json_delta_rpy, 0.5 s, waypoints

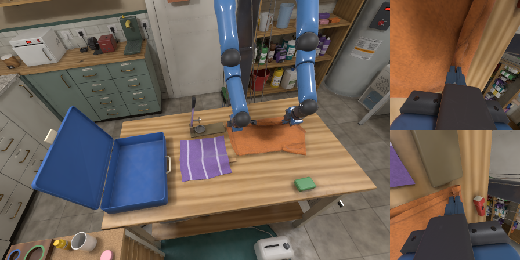R 465 -229 27, -60 1 -80, -80 -1 60, 3. L 511 74 33, -45 0 -89, -89 0 45, 4. Base. Camera 1165 -481 837, -66 2 -75, 13 99 -8

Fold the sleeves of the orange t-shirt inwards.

{"right": {"position": {"x": 0.2, "y": -1.3, "z": -0.4}, "rotation": {"roll": 0.2, "pitch": 0.1, "yaw": 0.0}, "grip": 0.01}, "left": {"position": {"x": 0.9, "y": 1.2, "z": 0.1}, "rotation": {"roll": 0.1, "pitch": 0.2, "yaw": 0.0}, "grip": 0.02}, "base": {"forward": -0.1, "left": 0.6, "turn_left": 0.0}}
